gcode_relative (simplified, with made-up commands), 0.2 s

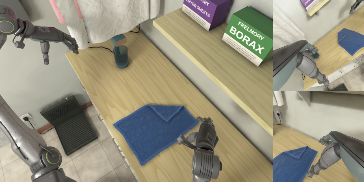R 708 38 235, -2 47 -88, 95 27 13, 114, tips 18 -13 147, 25 124 148, 5 125 149, -15 125 145, -33 123 122. L 356 560 423, -2 -2 -100, -100 2 2, 114, tips 18 13 147, 25 -124 148, 5 -124 149, -15 -125 145, -33 -123 122. Camera 384 -138 1048, 23 49 -84, 87 -49 -5

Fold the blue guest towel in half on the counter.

T2 G91 G1 X9.6 Y-7.7 Z-22.2 A-1.6 B2.0 C-2.0 S114.2
